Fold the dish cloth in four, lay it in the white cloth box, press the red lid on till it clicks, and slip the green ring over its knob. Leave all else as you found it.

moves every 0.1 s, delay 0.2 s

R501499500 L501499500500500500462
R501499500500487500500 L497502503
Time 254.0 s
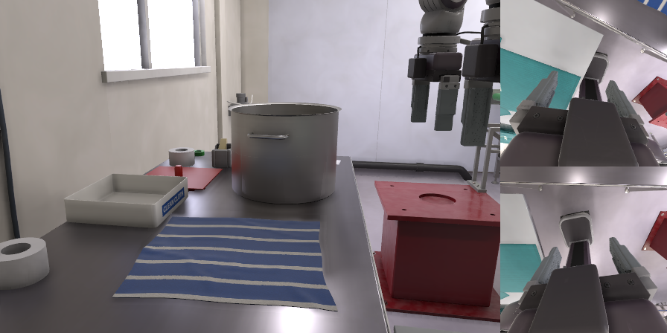C514 R588531444499600500497500600094e629419454 L578529369501600499497501600094e625421368

R501499500500467500500 L492506507
R501500500500455500500 L483514514500499500500
R501500500500451500500 L472521521500498500500
R501500501500451500500 L466526525500498501500
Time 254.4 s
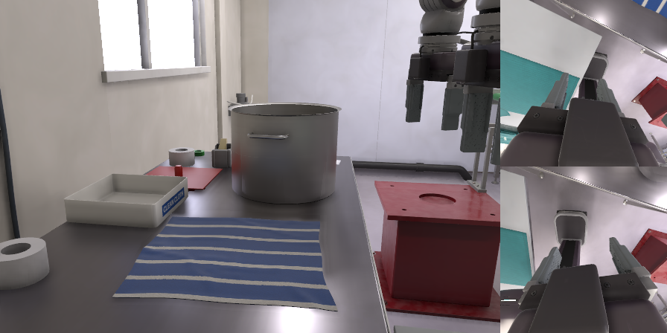C514 R588531444499600500465500594094e629419454 L575531371501600499497501600056e623422368

R500499501500451500500 L464527527500498501500
R501499500500450500500 L464527528500497501500
R502499500500450500500 L464527528
R502499500500451500500 L464527528500498502500
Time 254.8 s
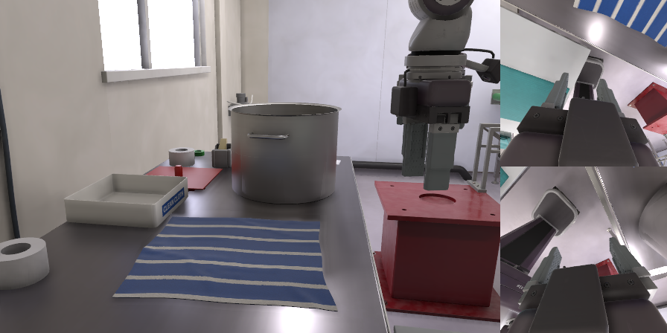C514 R588531444499600500411499545094e629419454 L560543382502600499493502600056e608433374

R501499500499451500500 L464528527500498501500
R501500500499451500500 L465527527501498501500
R501500500500451500500 L465527527501498502500
R501499500500451500500 L471522522500498502500
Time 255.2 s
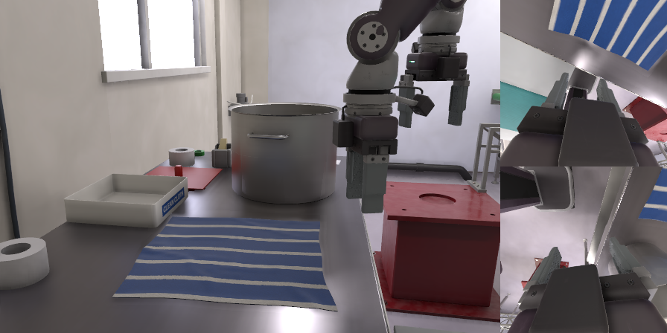C514 R588531444499600499404499472094e629419454 L544555393502600498490502599056e594448382

R501499499500451500462 L480515515
R503502496500463501500 L489507508
R505506491500480501500
R507514483500488500500
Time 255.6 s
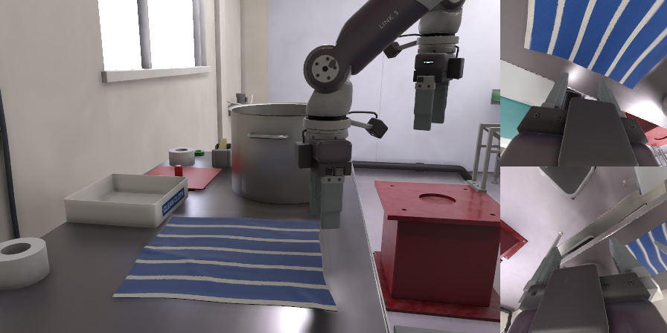C514 R588532444500600500447500415079e629419454 L532564402501600497488503599056e586465387

R509524474500487500500 L501499499
R510530469499485501500
R512531466499483501500
R513532465499483501500
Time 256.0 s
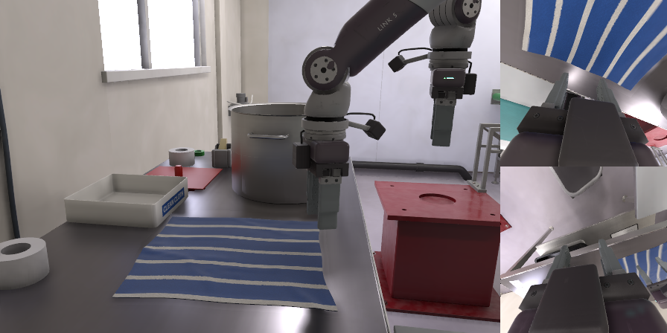C514 R590538437500600500465500406056e625422450 L532564402500600498488502599056e586466388

R513532466499483501500
R512531467498483501500
R512530467498483501500
R510525473499486501500
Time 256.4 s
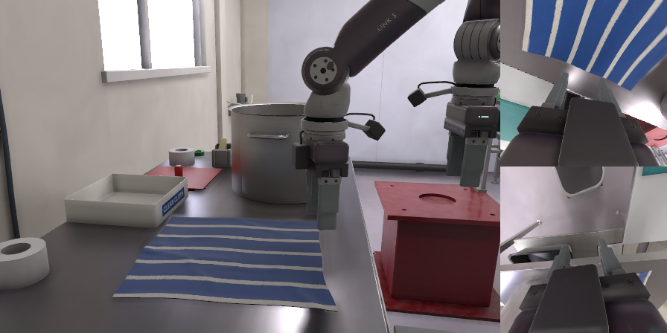C514 R596554420499600500494500400056e617431436 L532564402500600498488502599056e586466388

R507517481499491500500
R504508489498496500500
R502503496
R502500500 L501499501
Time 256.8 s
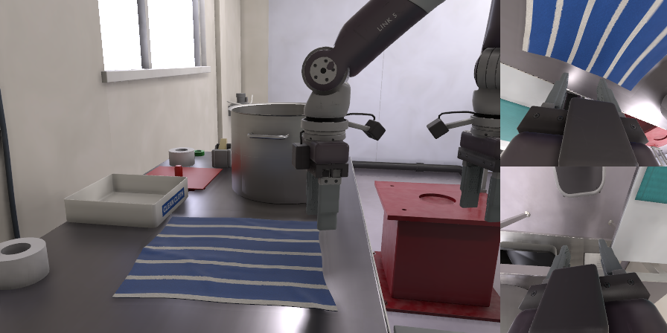C514 R599564410498600499512499401056e615440425 L532564402500600498488502599056e586466388

R502499501500500500500
R501499500
hold
hold
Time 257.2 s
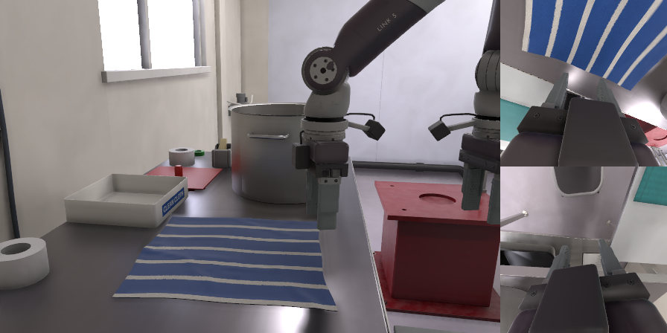C514 R600564410498600498512498401056e615440424 L532564402500600498488502599056e586466388

hold
hold
R502499500 L502498500
hold
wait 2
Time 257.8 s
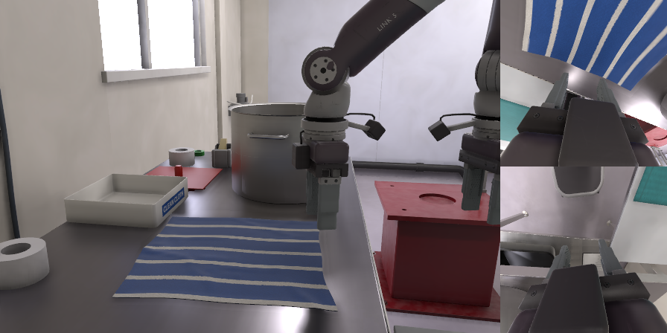C514 R600564410498600498512498401056e615440424 L532564402500600498488502599056e586466388

B501500500
B506499497
B516497493
B527496488
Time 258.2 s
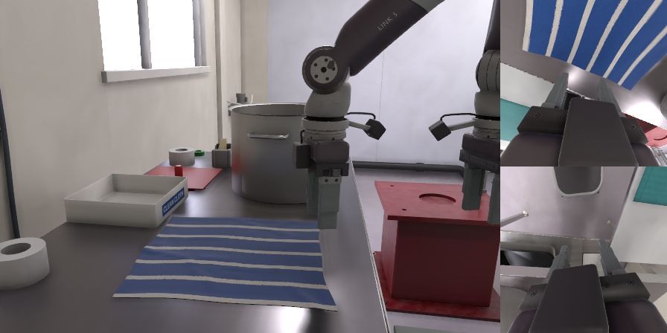C514 R599564410498600498512498401056e615440424 L532564402500600498488502599056e586465388

B537494484
B545493480
B552491477
B556491475
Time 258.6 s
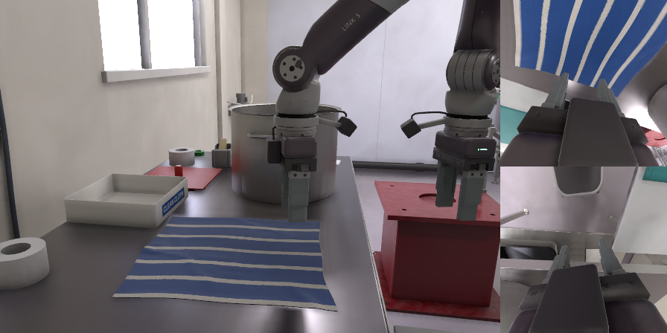C514 R589564413498600498509498400056e604440427 L521563408500600498491502600056e574466392

B558490474
B558490474
B557490475
B553491477
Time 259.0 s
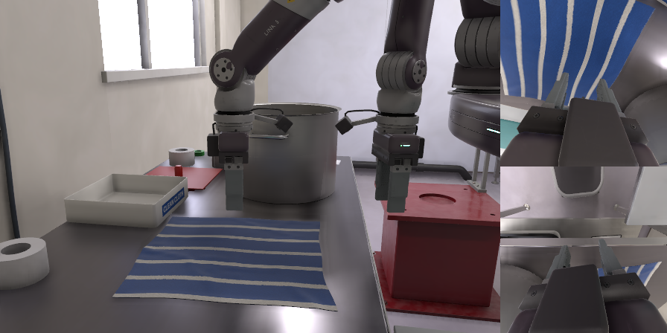C514 R561564424498600498501498400056e581440436 L493564425500600498499502600056e549466403

B547493479
B539494482
B530495487
B519497492
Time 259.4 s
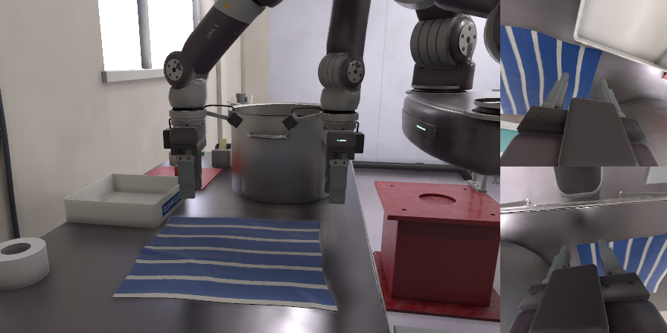C514 R540564435498600498494498400056e560440445 L472564440500600498506502600056e525465415

B508499496
L503498499
hold
hold
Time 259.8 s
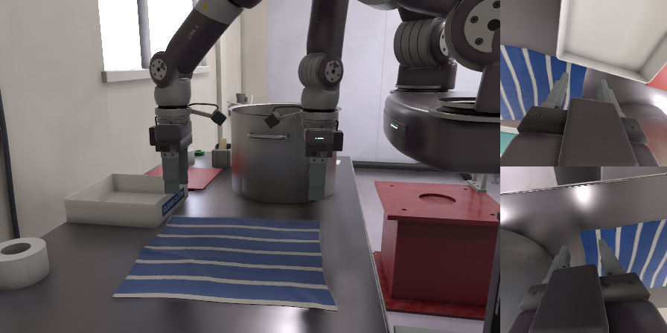C514 R534564439498600498492498400056e552440450 L466564445500600498508502600056e516465420

hold
hold
hold
hold
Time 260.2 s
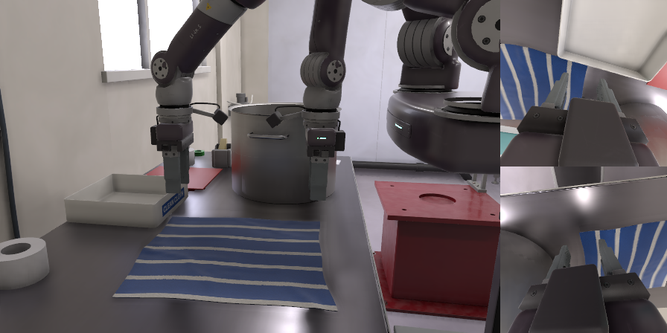C514 R534564439498600498492498400056e552440450 L466564445500600498508502600056e516466420

hold
hold
R500507499500500500476 L500507499500500500476
R500515498 L500516498
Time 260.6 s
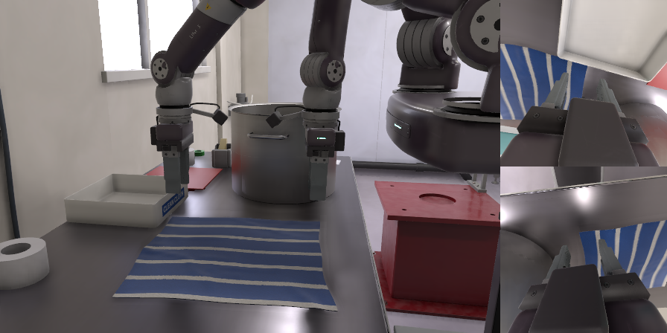C514 R534564439498600498492498400056e552440450 L466564445500600498508502600056e516465420

R500524497 L500525496
R499529496500501501500 L500529496
R500526498e491524493 L500525497e497513500
R501519499500500501500 L501519499
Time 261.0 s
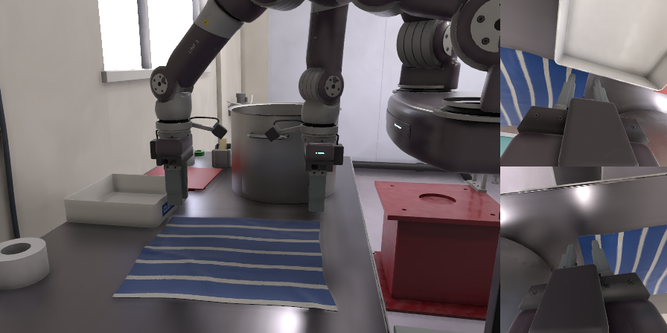C514 R534572438498600498491498400032e549446447 L466572444500600498508502600032e515470420

R502514500 L501514500
R502511500 L501511501
R502511501 L501507500
hold
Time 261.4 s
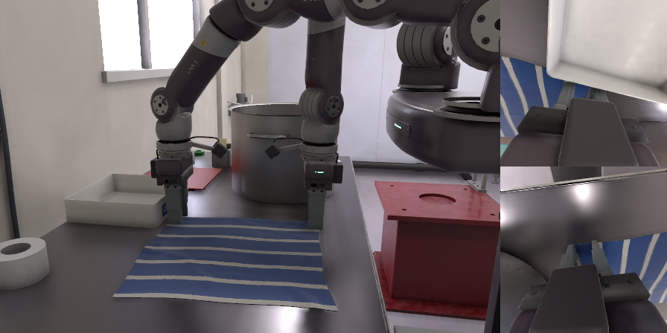C514 R534579437497600498491498400032e545454445 L466580443500600498508502600032e513477421

hold
R501506499500500499490 L501504497501500499490
R501502496500500499490 L500502495501500499490
R501502495501500499490 L500501493500500499490
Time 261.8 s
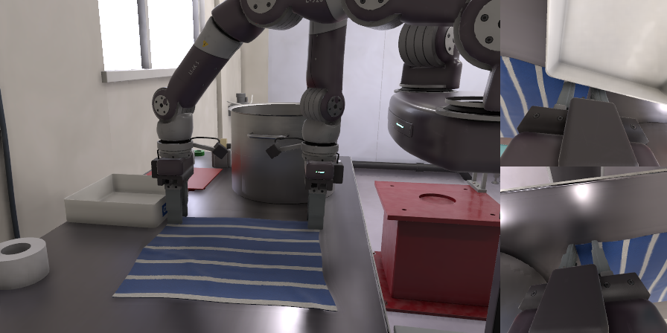C514 R534579437496600498491497400032e545454445 L466580444499600497509503600032e513478421

R501502495501500499490e502503497 L501501493500500500490e499499498
R501502495500500500493 L501501494501500500490
R501502495500500500494 L501501494501500500494
L501502496500500500494
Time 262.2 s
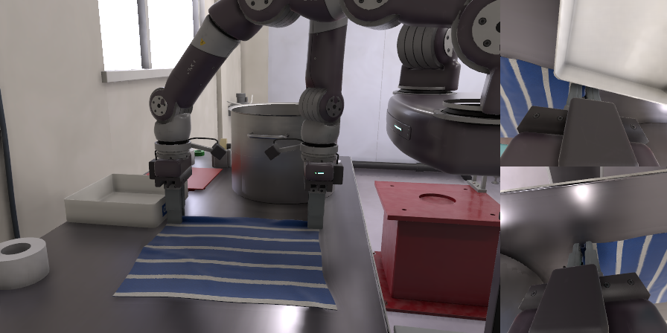C514 R533579434497600498491498400007e546454444 L465580441499600498509502600012e512477420

hold
hold
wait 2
R501495496499500501500 L501495495
R500486492498500503500 L501486490
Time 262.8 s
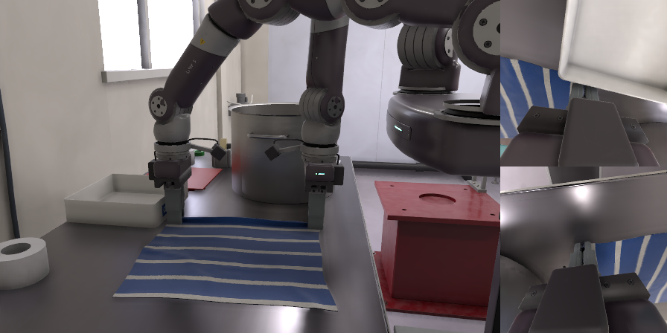C514 R533579433497600498491498400007e547454443 L465580440499600498509502600008e512476419

R499473485497500505500 L499471485501500500500
R499463479495500506500 L499461480
R499459475494500507500 L499457475
R498460472493500507500 L499459472
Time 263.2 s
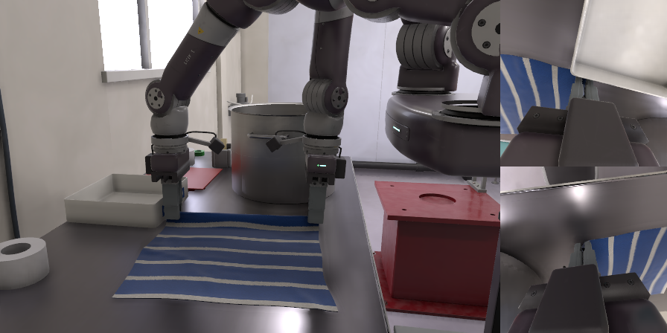C514 R533573430493600495491494401007e551449443 L465574436500600499509501600007e513470416

R497465465491500508500 L497465467500500499500
R496473460490500509500 L495472461
R496483454488500508500 L495482455500500500500
R497494450488499507500 L495493452
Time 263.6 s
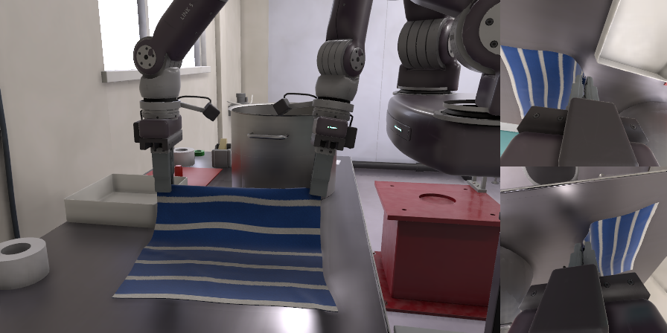C514 R532556418482597484493482402007e562437445 L464557424500600500509500600007e515456407

R498505452489499505500 L496506454
R499514456491499503500 L495514457
R498521461493499502500 L496521461
R498525465495499501500 L497524465
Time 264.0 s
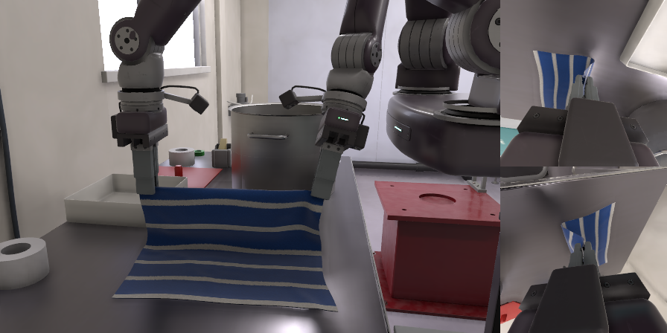C514 R530553398473591468496466406007e565439440 L462554404500600501509499600007e515452396

R499527470496500500500 L497526470
R500527475497500500500 L498527475
R500525481 L499526481
R500522486499499500500 L499523485
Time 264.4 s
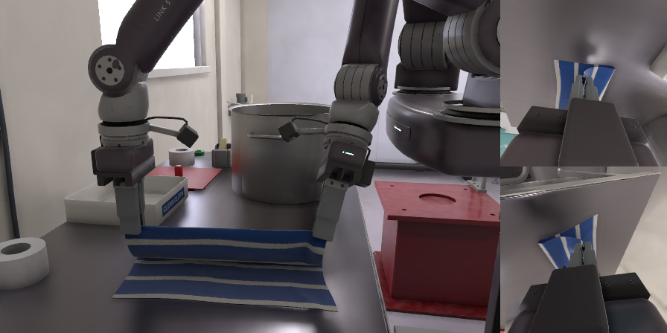C514 R528563382472588462497459409007e563451429 L460565389500600501509499600007e510459387

R500518490 L499519490
R501514493499500500500 L500515493
R501508497 L501508496
hold
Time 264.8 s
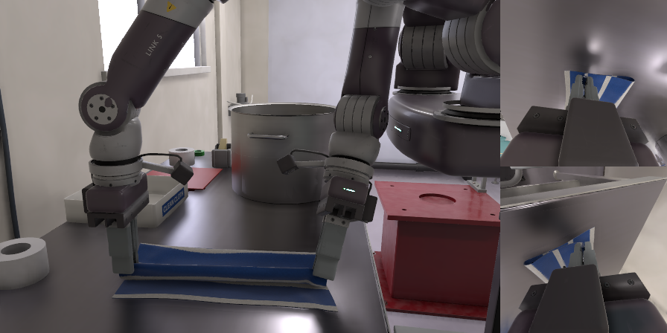C514 R528573374473588460498458409007e561461423 L459575381501600500509500600007e507467383

L501498501
hold
hold
hold
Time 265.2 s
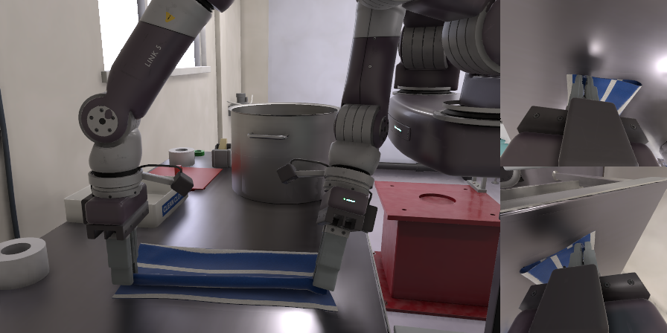C514 R528575373473587460497457410007e560463422 L459578380500600500509500600007e507469382

hold
L501499502
hold
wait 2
R503499499500500500507 L502499499500500500506
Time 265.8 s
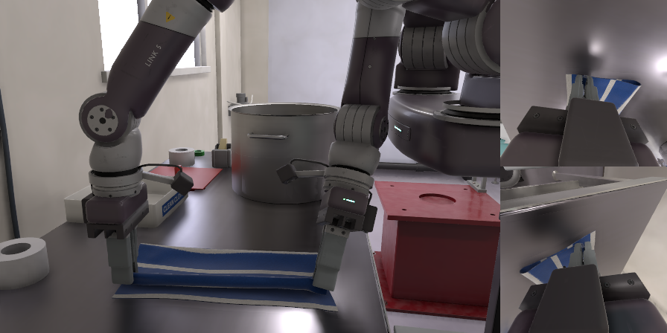C514 R528575373473587460497457410007e560463422 L459578381500600500509500600007e507469383

R503499497 L503498498
R503498495499500499500 L503497494
R503497493 L502494490
R502494491 L501487490
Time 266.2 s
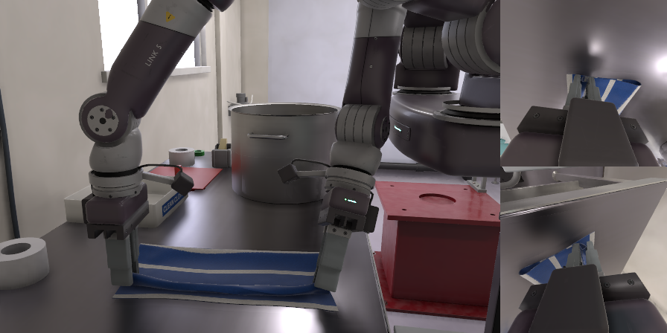C514 R528575373473587460497457410014e561463422 L460578380500600500509500600013e507469382

R500490490500499500500 L501479493500500500540
R500478493 L505469496499503500540
R501468499500501499540 L511465498499507500516
R502471509500507497540 L520476498499512500500
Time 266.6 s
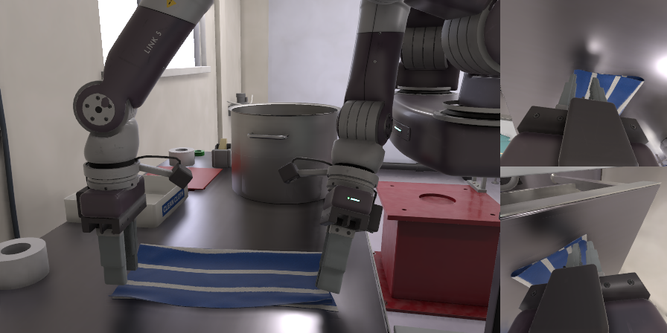C514 R528573369474588459497457410014e562462421 L460573376500600500509500600044e508465380

R503481519500512494540 L528491497499516500500
R503491524500515492513 L530499497499518500500
R503500526501516491500e496492507 L530501497499519500500
R503504528501517491500e494493505 L531501497499519500500e505492499
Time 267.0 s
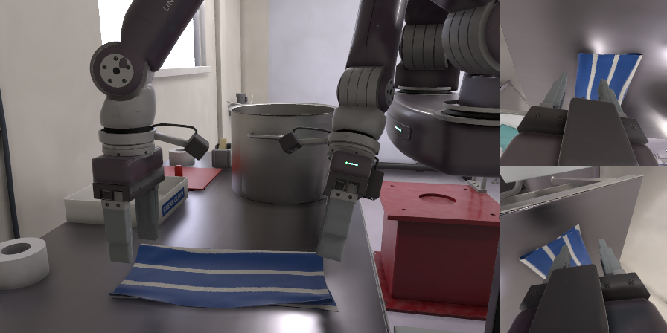C514 R529562372474589461487457411056e564453426 L468563375499600499526501597060e514453379

R502504528500517492500e495494506 L531501497499519500500e510488497
R503504526500517493500 L532501497499519500500e510489497
R503503525501517493500 L531500497499518500500
R502503523501517492500 L530500497499518500500
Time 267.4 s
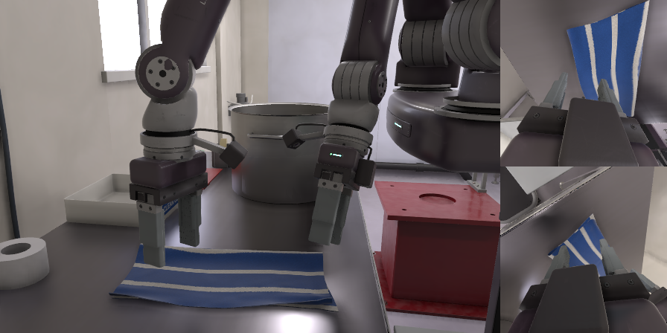C514 R530563383477592468460461417060e562449428 L480564373498600499552502585060e518447378

R502503521501517492500 L530500497499518500500
R501502517501517493500 L531500497499519500500
R502501513501517493500e498501504 L531501497499519500500
R501500508502517493500e498501502 L530501497499518500500
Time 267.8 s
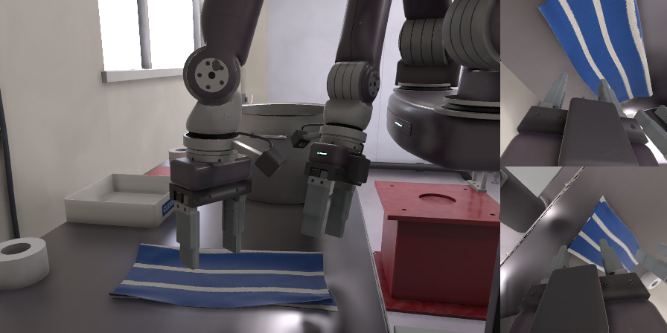C514 R530565393480595475435468431060e561448431 L493564372497600498574503567060e523443377

R501500504502517493500 L531500497498518500500
R501499501502517493500 L531500497498519500500
R501499501503517493500 L530501498499519500500
R501499501503517494500 L530501498499518500500
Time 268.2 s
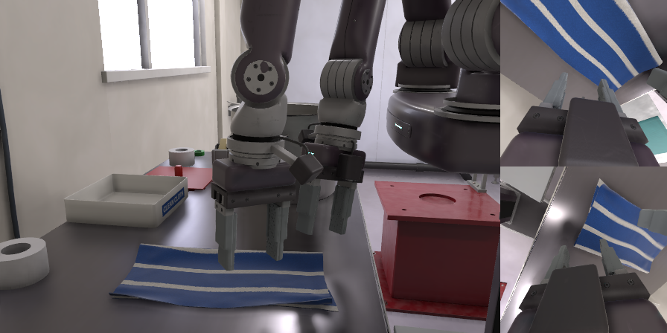C514 R530565396485597481417477449060e560448432 L506565371496600498590504543060e528440376

R501499500503518494500 L530500497499518500500
R501500501503518494500 L531500497499518500500
R501500501503517495500 L528500498499517500500
R501499501503517496500 L521500499499513500500
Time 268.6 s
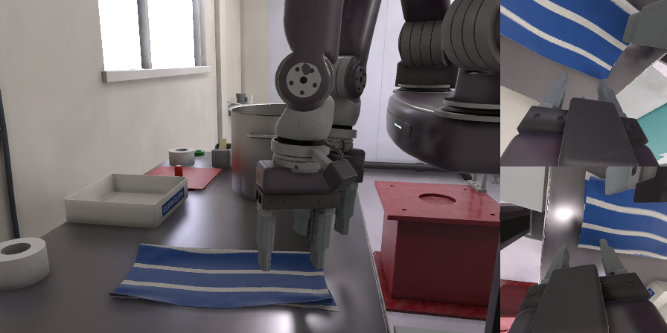C514 R530565396491599489404488473060e559449431 L519566369495600498599505516060e536440374

R501499500503516496500 L515500499499508499500
R501500501503512497500 L508500500500504499500
R500499501502508498500
hold
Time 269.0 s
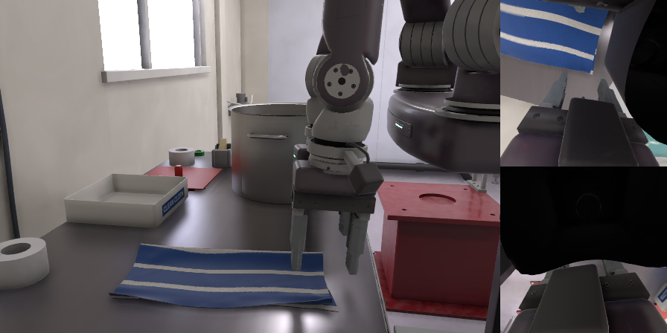C514 R531565396496600495400496498060e558451429 L528566368494600498600506496060e544440374

hold
hold
hold
hold
hold
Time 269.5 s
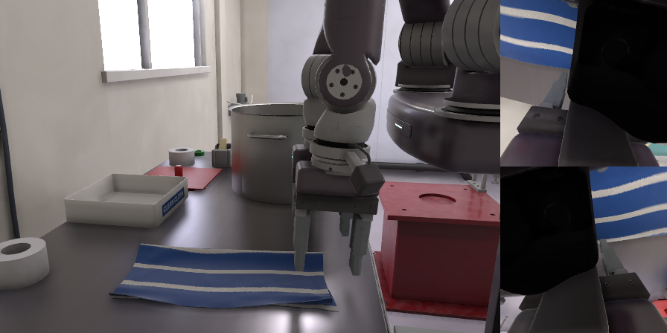C514 R530565396498600497400498505060e557452429 L529566368495600499600505495060e544440373

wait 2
R500505501500499500475 L501505501500498500475
R499512501501497501500 L501512501500497501500
R498519501502496502500 L502518501500496501500
R497522501502496503500 L502521501500496500500
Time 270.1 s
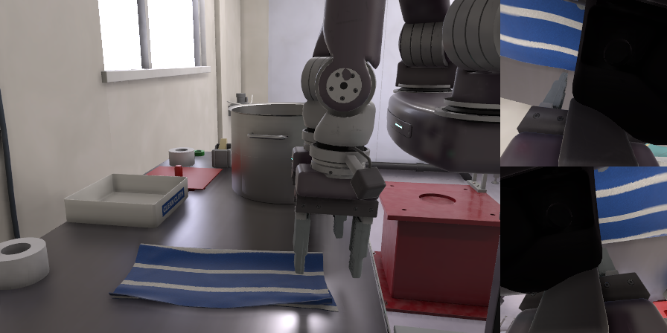C514 R530567396498600498400498504035e557452429 L529568368495600499600505497060e544441373

R498520501501497502500 L502519502500497500500
R500516501 L501515502
R501513501 L501512501
R501510501500500501492 L501510501499500501492
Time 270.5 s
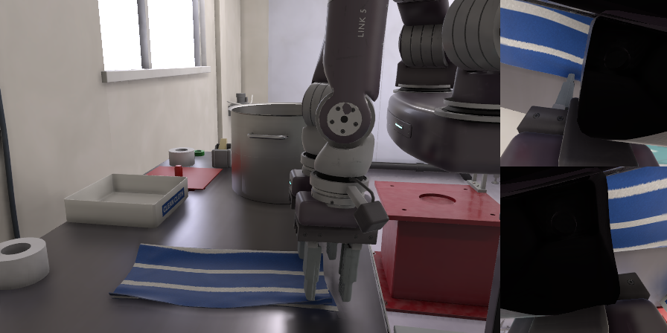C514 R529576396495600500400495499035e555459425 L529577369495600499600505501035e544450373

R499506500 L499505501
R496504500499500501488 L497503501500500500490
R494504501500500500500 L495503500500500500490
R493504501500500499490 L493503500500500500491
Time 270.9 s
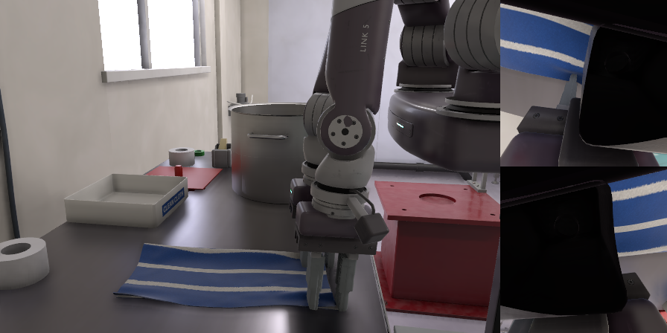C514 R529579396494600500400494499020e554463424 L530580369494600498600506502017e545454374

R494504501500500499490 L493502500500500500492
R496504502500500500495 L494502500500500500495
R496504502500500500495 L494502500
R496504502 L495502501
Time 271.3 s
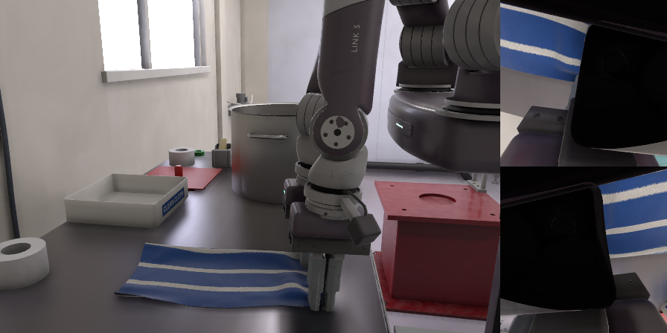C514 R526579396494600499400494498007e553463425 L527580369495600498600505502006e543454374

L496502501
hold
hold
hold
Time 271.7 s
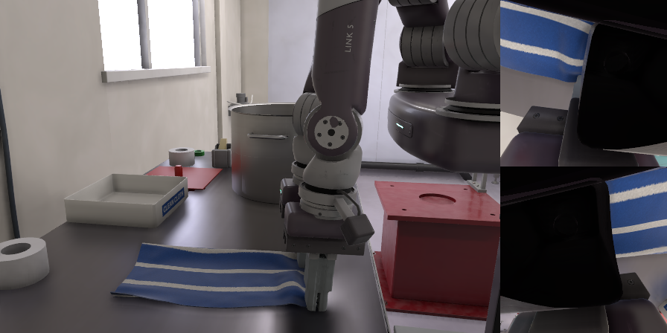C514 R525579396494600499400494498007e552463425 L526580369494600498600506502002e541454373

hold
R496497502 L496496501
R492489503 L492487501
R486476503498501500500 L485475502500501499500
R484466503497501501500 L482466504
R487471503498501501500 L486472504
